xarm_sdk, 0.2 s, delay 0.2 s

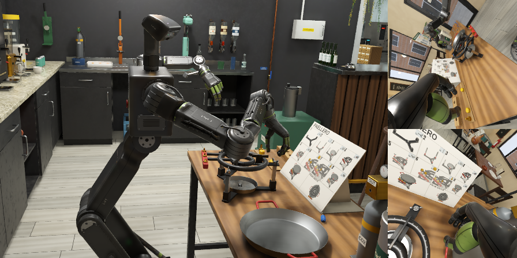R 512 -172 223, -15 1 -99, 94 -32 -15, 28, tips 15 25 124, 21 68 125, 4 68 125, -12 69 122, -28 70 109. L 405 430 310, 42 -3 -91, -14 98 -10, 26, tips 16 -26 125, 24 -67 125, 6 -67 125, -10 -40 66, -21 -39 60. Base. Camera -81 -1562 734, 18 94 -28, 98 -17 5
right.set_servo_cartesian([512.4, -171.7, 223.3, -171.6, 2.3, 71.5])
right.set_gripper_position(245)
right.move_thumb(15.1, 25.4, 124.1)
right.move_index(20.8, 67.9, 125.5)
right.move_middle(3.8, 68.4, 125.5)
right.move_ring(-12.3, 69.0, 121.9)
right.move_little(-27.6, 70.4, 109.3)
left.set_servo_cartesian([404.7, 429.9, 310.4, -173.6, 24.4, -169.3])
left.set_gripper_position(234)
left.move_thumb(15.5, -26.0, 124.6)
left.move_index(23.7, -67.3, 125.4)
left.move_middle(6.3, -67.5, 125.0)
left.move_ring(-9.9, -39.9, 65.8)
left.move_little(-21.1, -38.7, 59.9)
base.move(0.0, 0.0, 0.0)

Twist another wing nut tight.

right.set_servo_cartesian([485.5, -127.0, 221.4, -178.8, 1.4, 98.9])
right.set_gripper_position(254)
right.move_thumb(15.1, 24.9, 124.1)
right.move_index(20.8, 68.4, 125.5)
right.move_middle(3.8, 68.9, 125.4)
right.move_ring(-13.0, 69.4, 122.2)
right.move_little(-27.1, 70.9, 109.3)
left.set_servo_cartesian([403.7, 429.2, 311.0, -173.6, 24.4, -169.2])
left.set_gripper_position(232)
left.move_thumb(15.2, -25.5, 124.2)
left.move_index(23.7, -67.7, 125.5)
left.move_middle(6.3, -68.0, 125.7)
left.move_ring(-10.0, -40.7, 65.1)
left.move_little(-20.8, -38.6, 60.0)
base.move(-0.1, -0.2, 0.0)
